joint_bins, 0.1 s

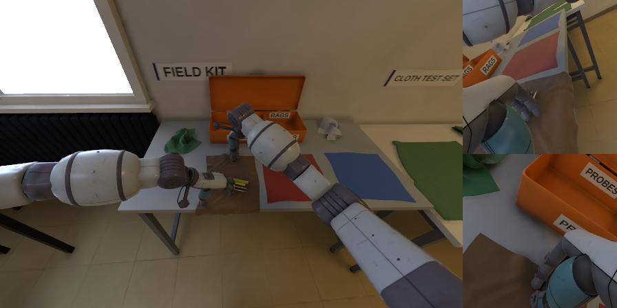R joints 71 16 -47 81 35 -95 41, 776 -13 844, -39 1 -92, 92 1 -39, 5, tips 22 45 153, 30 70 155, 6 71 154. L joints 92 54 -98 122 57 -37 14, 548 56 842, 2 -5 -100, -45 89 -6, 91, tips 21 -1 153, 30 -111 155, 6 -115 154. Torso joints 482. Base. Head 0 45. Camera 195 0 1448, 71 0 -71, 0 -100 0

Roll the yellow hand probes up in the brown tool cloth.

128 128 128 128 128 128 128 13 128 128 128 128 128 128 128 128 128 128 127 129 127 127 125 131 208 128 128 128 128 128 128 128 128 128 128 128 128 128 128 128
